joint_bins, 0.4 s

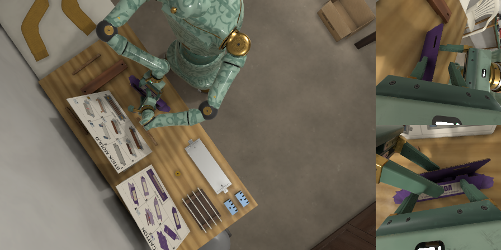R joints 108 5 -120 112 -157 92 95, 481 -1 44, 59 -3 -81, -4 -100 1, 104. L joints 88 19 -91 65 -76 90 -70, 504 -1 73, -46 -61 -65, -83 2 56, 53. Torso joints 255. Base. Camera 559 317 1528, -5 -3 -100, -62 78 1

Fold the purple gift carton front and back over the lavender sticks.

128 126 127 132 126 133 132 241 130 126 128 124 128 132 125 122 128 128 128 128
